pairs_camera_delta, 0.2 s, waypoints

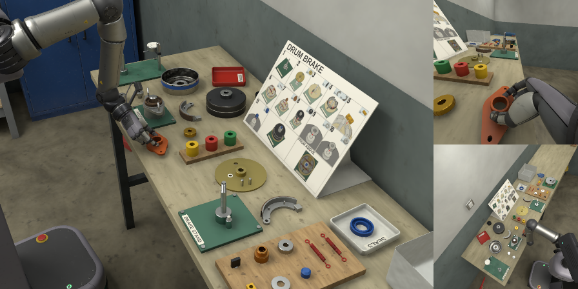R -189 -15 1505, 69 51 52, 17 58 -80, 22, tips 14 15 104, 13 62 105, 5 38 53, -8 36 47. Base. Camera 898, 0 -81 -59

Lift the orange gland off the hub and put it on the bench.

position x=+0 y=+1 z=+0 rotation rx=+0.1 ry=-0.1 rz=+0.1 grip=+6 thumb thumb_x=+0 thumb_y=-4 thumb_z=+0 index index_x=+0 index_y=+4 index_z=+0 middle middle_x=+0 middle_y=+0 middle_z=+0 ring ring_x=+0 ring_y=+0 ring_z=+0 | base forward=+0 left=+0 turn_left=+0.0
